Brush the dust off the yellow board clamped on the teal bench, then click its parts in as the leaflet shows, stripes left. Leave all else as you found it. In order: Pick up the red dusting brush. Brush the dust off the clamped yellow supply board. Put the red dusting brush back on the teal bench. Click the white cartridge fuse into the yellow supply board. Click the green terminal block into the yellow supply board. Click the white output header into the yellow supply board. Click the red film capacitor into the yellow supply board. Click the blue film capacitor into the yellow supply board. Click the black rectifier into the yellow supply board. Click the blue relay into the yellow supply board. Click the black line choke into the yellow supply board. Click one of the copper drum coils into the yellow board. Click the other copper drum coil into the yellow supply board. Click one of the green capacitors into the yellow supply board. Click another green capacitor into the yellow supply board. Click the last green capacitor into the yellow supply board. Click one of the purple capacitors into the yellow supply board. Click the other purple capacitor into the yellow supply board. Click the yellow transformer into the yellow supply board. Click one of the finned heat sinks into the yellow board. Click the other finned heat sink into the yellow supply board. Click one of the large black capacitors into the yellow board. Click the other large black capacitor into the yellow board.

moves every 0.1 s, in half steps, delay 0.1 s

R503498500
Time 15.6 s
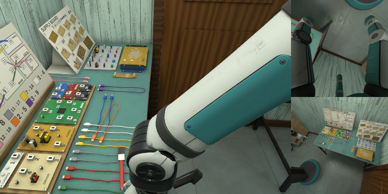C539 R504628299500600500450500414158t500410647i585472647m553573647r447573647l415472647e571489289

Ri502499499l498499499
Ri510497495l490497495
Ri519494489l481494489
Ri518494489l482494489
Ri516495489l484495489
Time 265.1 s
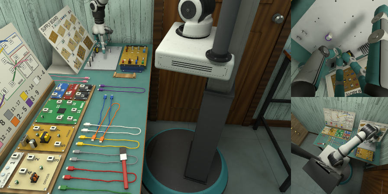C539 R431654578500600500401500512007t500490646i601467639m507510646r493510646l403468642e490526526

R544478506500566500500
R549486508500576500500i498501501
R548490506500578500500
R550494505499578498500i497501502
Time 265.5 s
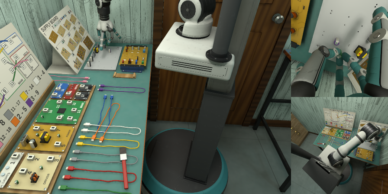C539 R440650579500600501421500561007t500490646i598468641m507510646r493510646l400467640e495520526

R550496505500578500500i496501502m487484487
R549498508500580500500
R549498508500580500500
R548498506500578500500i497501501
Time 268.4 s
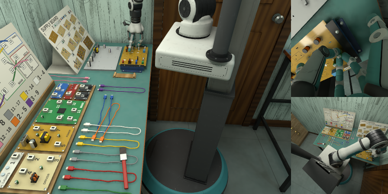C539 R484657586500600499600500494007t500490646i589471645m507510646r493510646l400467640e515512535

hold
Rm487485488r513483486
hold
hold
R502504499
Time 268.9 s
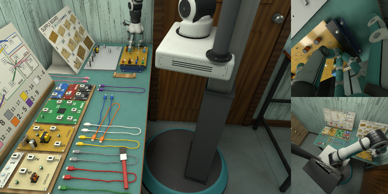C539 R484657586500600499600500494007t500490646i589471645m507510646r493510646l400467640e515512535

R502510499
R502512499
R502516499
hold
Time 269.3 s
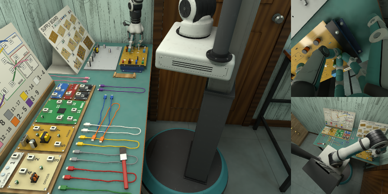C539 R484658586500600499600500494007t500490646i589471645m507510646r493511646l400467640e514513536

R502512496m488483487r512483487
R502506496
R502500496
R503500498
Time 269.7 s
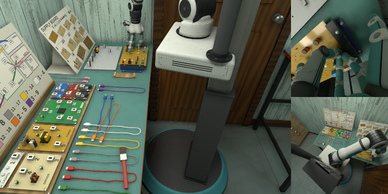C539 R484658586500600499600500494007t500490646i589471645m507510646r493510646l400467640e514512535

hold
hold
R502498499
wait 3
Rt500514492m492490493r508490493
Rt500502499m499498499r501498499
Rt500499500m500501500r500501500
hold
Rt500500499m500501499r500501499
Rt500500499m501501499
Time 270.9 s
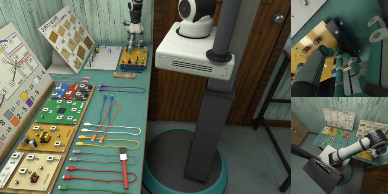C539 R485658586500600499600500494012t500487646i589471645m508511646r492512646l400467640e515512535

Rt500497500i502499499m502502500r498502500l499500499
Rt500497499r498502500
Rr499501500
Rt500499500i510497494l493498495
R501494497t500499501i516495491m500501500l491497493
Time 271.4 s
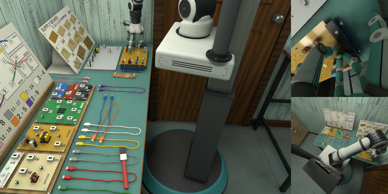C539 R485658586500600499600500494017t500484645i591470644m510513646r490514646l400467639e515512535

R501484497i514496491l491497493
R501476497i511497492
R502472499i508497493l496499497
R502474499l497499497
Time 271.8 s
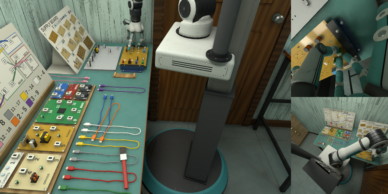C539 R484654586500600499600500494018t500483646i607465634m510514646r490514646l390464632e515509534

hold
Ri502499498l497499497
hold
Ri501500499
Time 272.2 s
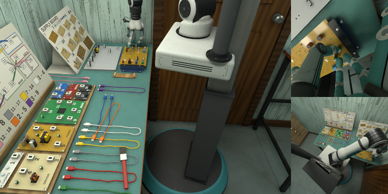C539 R485652586500600499600500494018t500483646i612463629m510514646r490514646l389464631e516508533

R496498498t500498500m501501500r499501500
R480498494500496500500
R456502489500492500500
R428504485500486500500
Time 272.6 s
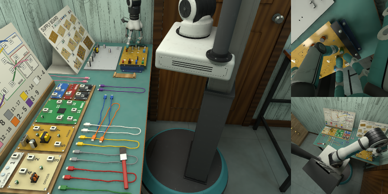C539 R480652585500600499600500497020t500482646i613463629m510514646r489514646l389464631e513510532

R406506480500482500500
R389506476501480502500
R387506475501478502500
R392506476501480502500
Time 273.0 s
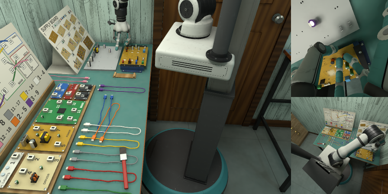C539 R457654580501600499599499512021t500481646i613463629m510515646r489515646l389464631e502516529

R409506480501484502500
R435504485501488502500
R462500491501492502500
hold
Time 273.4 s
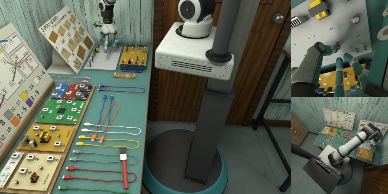C539 R441655577501600500598499522021t500481646i613463629m510515646r489515646l389464631e494521527

R497498499
hold
hold
hold
R502510499
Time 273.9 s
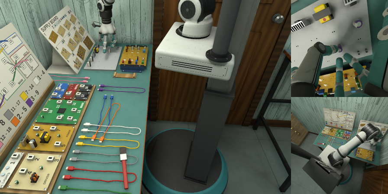C539 R441655577500600500598500522021t500481646i613463629m510515646r489515646l389464631e494522527

R502522499
R502526499
R502524499
R502514499
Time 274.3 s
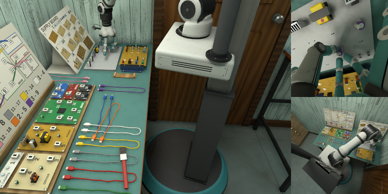C539 R441661577500600500598500522021t500481646i613463629m510515646r489515646l389464631e493525528

R502504499
hold
R502498499500498500500
R502498499
hold
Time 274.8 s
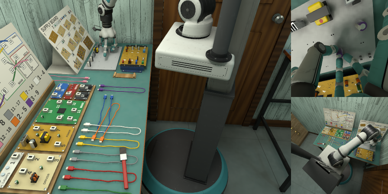C539 R441661577500600500597500523021t500481646i613463629m510515646r489515646l389464631e493526528

Rt500501500m499499500l499499498
Rt500505500m497496500r502497500
hold
Rt500505500m497496500r502497500
Rt500501500m500499500r503497500
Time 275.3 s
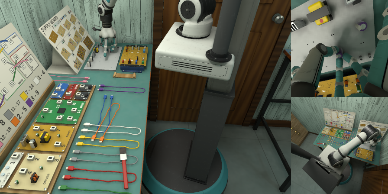C539 R441661577500600500597500523014t500485647i613463629m509512647r490513646l391464633e493526528

Rt500504497i499500501m497496497r502497498l496499497
Rt500513492i496501503m493490493r507491494l499500499
Rt500521486i494502505m488484488r510486489l502501502
R502494499t500522485i494502505m488484487r511485488l506502505
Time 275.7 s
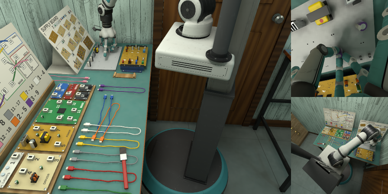C539 R441661577500600500597500523011t500487646i610464631m508511646r492511646l390464632e493526528

R502478499t500521486i494502505m488484487r511484488l506502505
R504460500i494502505l506502505
R512446497i494502504r511485488l506502505
R527444495i494502504
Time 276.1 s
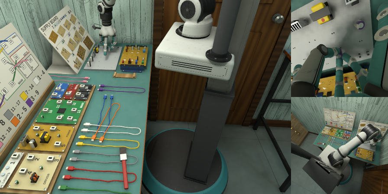C539 R441656577500600500597500523010t500488645i603466637m507510646r492511646l397466637e495520526

R558462488500502500500i494502504l502501502
R590484483i493502504
R614496480500502500500i493502504
R620498479500502500500i493502504
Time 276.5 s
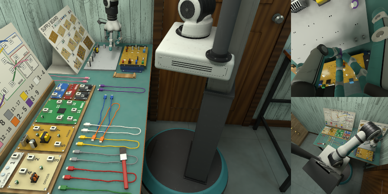C539 R456649575500600500598500522010t500488645i596469642m507510646r492511646l401468641e504509525

R609502479
R587510482499502498500
R554524489
R525530494
